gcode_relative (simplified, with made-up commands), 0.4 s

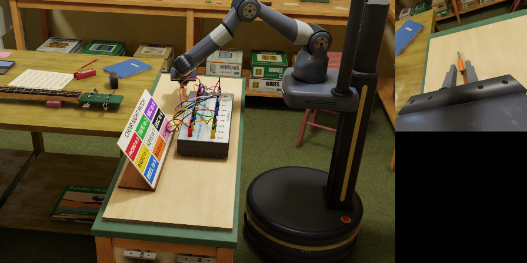R 619 50 54, 9 -76 -64, -99 -12 0, 24. Base. Camera 362 2149 998, 8 -87 -49, -99 -10 2

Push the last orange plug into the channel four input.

G91 G1 X4.8 Y-11.4 Z-21.9
